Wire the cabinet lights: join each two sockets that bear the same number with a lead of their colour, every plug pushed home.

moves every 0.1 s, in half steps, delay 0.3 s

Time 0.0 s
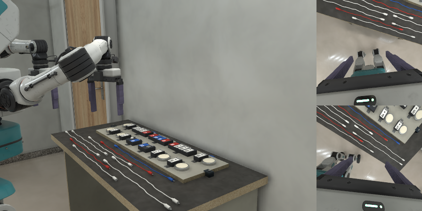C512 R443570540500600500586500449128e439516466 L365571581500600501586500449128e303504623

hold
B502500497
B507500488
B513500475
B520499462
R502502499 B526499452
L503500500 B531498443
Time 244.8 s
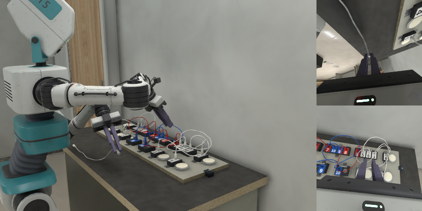C512 R507597587548582532557498418019e477544491 L451613551538573443591482537010e374610622

L516492599532522494500
L516492599532522494500
L516492599532522494500
L517492598532522494500e509446560
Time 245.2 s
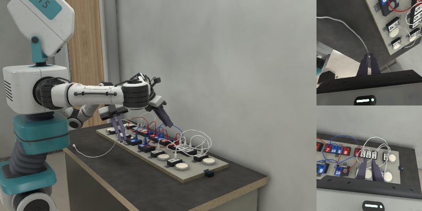C512 R507597587548582532557498418019e477544491 L454610570533583454594473519010e383599636

L517492598530520496500e504438567
L516492599530520496500e499444558
L516492599532522494500
L516492599532522494500
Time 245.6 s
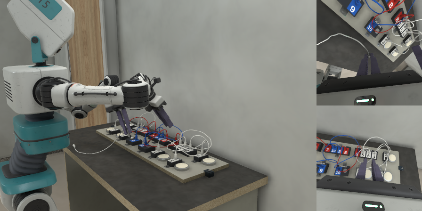C512 R507597587548582532557498418019e477544491 L458608595530591472594466492010e386589648

L516492599532522494500
L516492599532522494500
L517492598532522494500
L517492598532520494500
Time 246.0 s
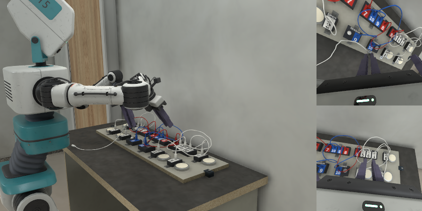C512 R507597587548582532557498418019e477544491 L461606617531595489589467469010e385579659

L516492599532520494500
L513494599532522494500
L516494599532522494500
L516498599532522494500
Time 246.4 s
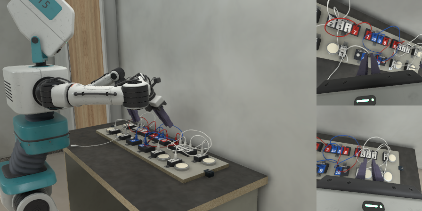C512 R507597587548582532557498418019e477544491 L465604638534594506581474448010e382572666

L514508598530522493500
L514520595530522493500
L513542583532522494500
L511562566530520496500
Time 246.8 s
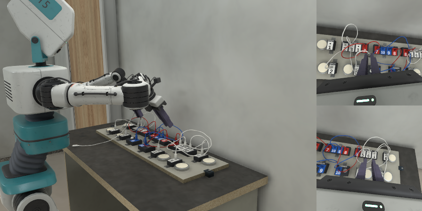C512 R507597587548582532557498418019e477544491 L468603660540589522570485430010e376568673

L505572537520512496500
L502570514507506496500
L500548503502502499500
L500522500
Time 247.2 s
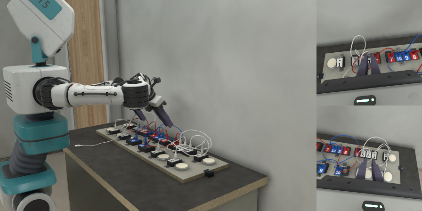C512 R507597587548582532557498418019e477544491 L471614677548581534558500419010e368571676

L500508497
hold
hold
hold
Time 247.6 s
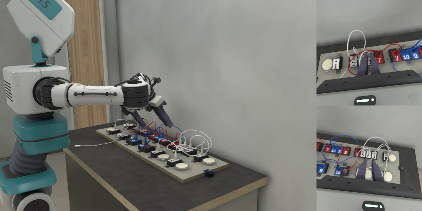C512 R507597587548582532557498418019e477544491 L471623678549580534557500418010e366575676

hold
hold
hold
L500504500
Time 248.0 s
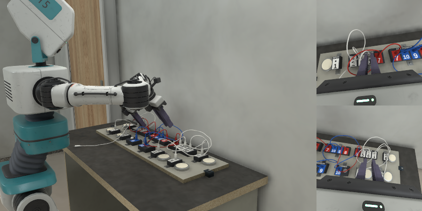C512 R507597587548582532557498418019e477544491 L471623678549580534557500418010e366576675

L500512500
L500518500
L498520501
L496522498
L495526497
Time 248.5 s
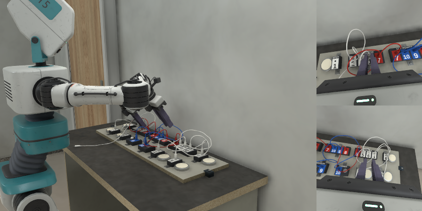C512 R507597587548582532557498418019e477544491 L471624678549580534557500418010e366576675

L495532497
L492538496
L492534496
L492532496
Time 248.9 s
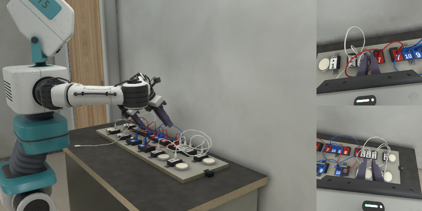C512 R506597587548582532557498418019e477544491 L471627678550579535557500418010e365578675

L496518498
L497506500
L498502501
hold
